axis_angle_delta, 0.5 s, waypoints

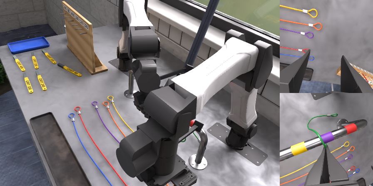R 234 143 124, -16 35 -92, 26 92 31, 2. L 397 297 107, -1 3 -100, 6 100 3, 75. Camera 706 494 633, -55 -58 -61, -75 66 5

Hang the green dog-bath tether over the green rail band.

right position: -0.3 -0.3 1.1; rotation: 0.43 -0.01 -0.90 1.2; gripper: 0.0
